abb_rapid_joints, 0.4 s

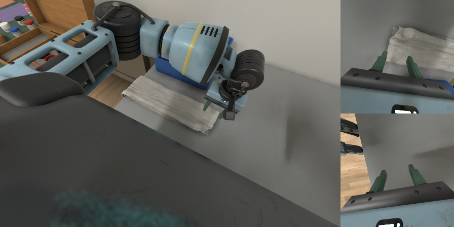R joints 117 89 -90 123 111 -77 -59, 369 -351 162, 1 42 -91, 100 1 1, 60. L joints 114 11 -98 92 -94 87 82, 467 9 79, 1 10 -100, 0 100 10, 53. Torso joints 415. Base. Head 29 60. Camera 168 32 505, 44 24 -87, 48 -88 0
T_ROB_R: MoveAbsJ [116.8,89.2,-90.3,123.1,111.1,-76.8,-58.8], vmax, fine, tool0;
T_ROB_R: g_MoveTo 60.2;
T_ROB_L: MoveAbsJ [113.6,10.8,-97.8,92.4,-93.7,87.5,81.8], vmax, fine, tool0;
T_ROB_L: g_MoveTo 53.3;
Set_torso [415.1];
Set_base [0.0,0.0,0.0];
Set_head [28.5,60.2];

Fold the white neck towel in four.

T_ROB_L: MoveAbsJ [111.1,9.1,-99.4,89.3,-95.9,85.4,79.9], vmax, fine, tool0;
T_ROB_L: g_MoveTo 53.2;
Set_base [-0.2,0.0,0.0];
Set_head [28.4,60.2];
